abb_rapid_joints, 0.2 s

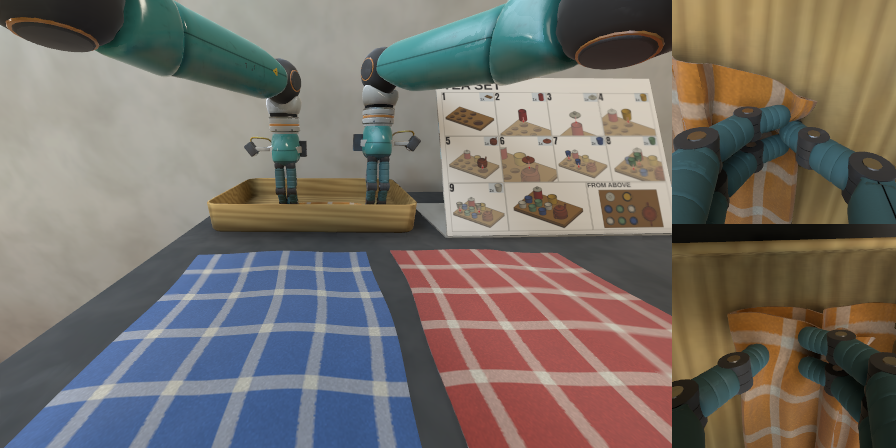R joints 102 23 -56 36 72 -94 -148, 654 -79 834, -4 1 -100, -100 -1 4, 20, tips 0 -19 146, 12 18 147, -12 17 147. L joints 106 22 -68 26 -98 85 27, 683 103 821, 2 1 -100, 100 1 2, 0, tips 0 6 145, 12 -4 145, -12 -3 146. Torso joints 409. Base. Head 0 23. Camera 192 0 974, 92 0 -39, 0 -100 0
T_ROB_R: MoveAbsJ [102.5,22.8,-55.6,36.0,72.0,-93.9,-148.0], vmax, fine, tool0;
T_ROB_R: g_MoveTo 19.6;
T_ROB_R: Set_thumb [0.0,-19.0,145.6];
T_ROB_R: Set_index [11.5,17.8,146.8];
T_ROB_R: Set_middle [-11.5,17.5,146.9];
T_ROB_L: MoveAbsJ [105.9,21.9,-68.3,25.9,-98.5,85.3,26.9], vmax, fine, tool0;
T_ROB_L: g_MoveTo 0.0;
T_ROB_L: Set_thumb [0.0,5.7,144.8];
T_ROB_L: Set_index [11.5,-4.0,144.6];
T_ROB_L: Set_middle [-11.5,-3.2,145.8];
Set_torso [409.5];
Set_base [0.0,0.0,0.0];
Set_head [0.0,22.9];

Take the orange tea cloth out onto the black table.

T_ROB_R: MoveAbsJ [103.1,21.6,-55.6,33.2,72.0,-93.7,-149.3], vmax, fine, tool0;
T_ROB_R: g_MoveTo 19.7;
T_ROB_R: Set_thumb [0.0,-19.1,145.5];
T_ROB_R: Set_index [11.5,17.6,146.3];
T_ROB_R: Set_middle [-11.5,17.7,147.1];
T_ROB_L: MoveAbsJ [105.7,21.7,-68.3,25.5,-98.5,85.1,26.6], vmax, fine, tool0;
T_ROB_L: g_MoveTo 0.4;
T_ROB_L: Set_thumb [0.0,-20.8,127.6];
T_ROB_L: Set_index [11.5,13.4,135.0];
T_ROB_L: Set_middle [-11.5,17.0,134.4];
Set_base [0.0,0.2,0.0];
